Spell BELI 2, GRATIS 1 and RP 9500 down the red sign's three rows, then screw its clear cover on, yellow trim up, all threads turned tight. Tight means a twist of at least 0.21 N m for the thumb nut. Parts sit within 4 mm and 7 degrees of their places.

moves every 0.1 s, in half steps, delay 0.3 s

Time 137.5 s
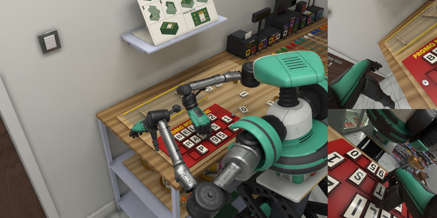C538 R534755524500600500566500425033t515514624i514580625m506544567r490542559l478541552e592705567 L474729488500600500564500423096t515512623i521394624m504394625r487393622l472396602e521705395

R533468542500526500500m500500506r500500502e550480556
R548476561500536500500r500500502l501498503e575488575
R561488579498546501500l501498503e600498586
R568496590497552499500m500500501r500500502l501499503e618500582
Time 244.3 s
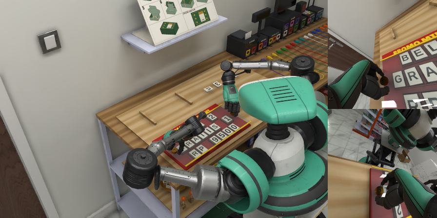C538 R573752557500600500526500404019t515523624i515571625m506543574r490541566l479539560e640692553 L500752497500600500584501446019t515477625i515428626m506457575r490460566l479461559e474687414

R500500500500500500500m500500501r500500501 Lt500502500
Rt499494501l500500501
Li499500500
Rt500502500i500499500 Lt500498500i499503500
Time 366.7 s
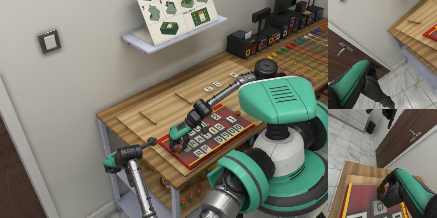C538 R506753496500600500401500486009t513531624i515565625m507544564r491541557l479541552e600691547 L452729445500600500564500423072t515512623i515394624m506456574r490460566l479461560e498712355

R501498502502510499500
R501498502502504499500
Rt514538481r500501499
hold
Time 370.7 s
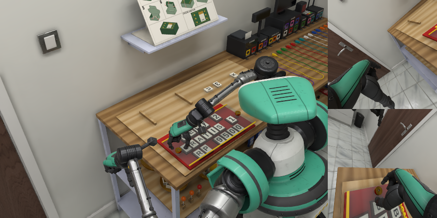C538 R506748496500600500400500500026t515519624i515575625m507543574r490541565l479540559e599687546 L452729445500600500564500423072t515512623i515394624m506456574r490460566l479461560e498712355

R548444537500506500500t500486500i500514500e562478515
R571456553500508500500t500483500i500517500e584482520
R587472563499508498500t500482500i500517500e605500526
R595482571499510498500t500482499i500516499e614514522
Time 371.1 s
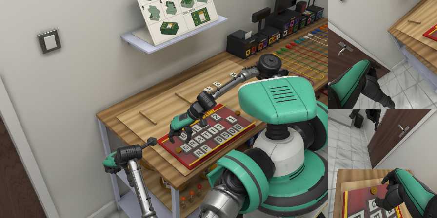C538 R510738499500600501400500502033t515514624i514580625m507543574r490540566l479539559e608683548 L452729445500600500564500423072t515512623i515394624m506456574r490460566l479461560e498712355

R594484573499510498500i501511498e619516513
R593484571499510498500e618518502
R595480571500510500500e620524492
R597484570499510498500e619532484
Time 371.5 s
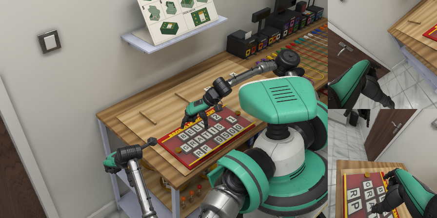C538 R528732513500600500400499509067t515491624i515603625m507543574r490540566l479539559e631685552 L452729445500600500564500423072t515512623i515394624m506456574r490460566l479461560e498712355

R596484572499510498500e612536474
R594486573501512497500e602538468
R591486572501510497500e595542462
R585488564499510498500e580536458
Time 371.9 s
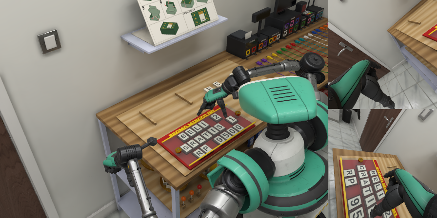C538 R548728528499600500401499516071t515488623i515605624m507543574r490540566l479539559e657691548 L452729445500600500564500423072t515512623i515394624m506456574r490460566l479461560e498712355

R575494557499508498500e564532461
R560496547501506497500
R546498536502506499500
R531500523
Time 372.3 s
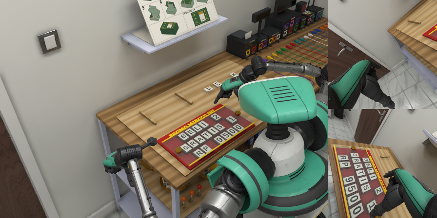C538 R567725543499600500403499524071t515488623i515605624m507543574r490540566l479539559e675699540 L452729445500600500564500423072t515512623i515394624m506456574r490460566l479461560e498712355

R518498514499502498500
R508498507
hold
hold
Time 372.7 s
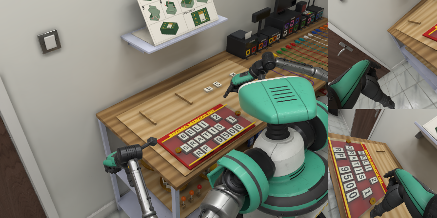C538 R576725550500600500404500527071t515488623i515605624m507543574r490540566l479539559e680702536 L452729445500600500564500423072t515512623i515394624m506456574r490460566l479461560e498712355

hold
hold
hold
hold
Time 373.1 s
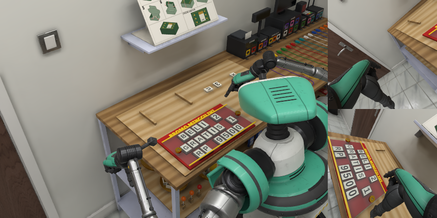C538 R576725550500600500404500527071t515488623i515605624m507543574r490540566l479539559e680702536 L452729445500600500564500423072t515512623i515394624m506456574r490460566l479461560e498712355

hold
hold
hold
hold
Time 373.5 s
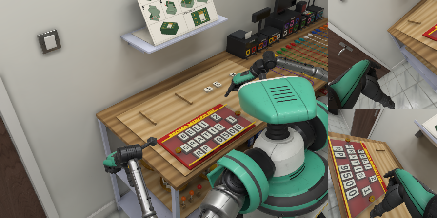C538 R576725550501600500404501527071t515488623i515605624m507543574r490540566l479539559e680702536 L452729445500600500564500423072t515512623i515394624m506456574r490460566l479461560e498712355

hold
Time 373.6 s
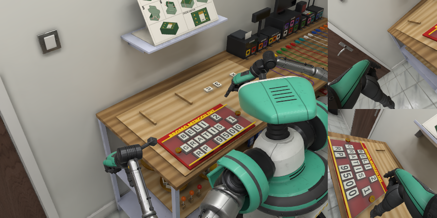C538 R576725550501600500404501527071t515488623i515605624m507543574r490540566l479539559e680702536 L452729445500600500564500423072t515512623i515394624m506456574r490460566l479461560e498712355

hold
hold
hold
hold
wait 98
done
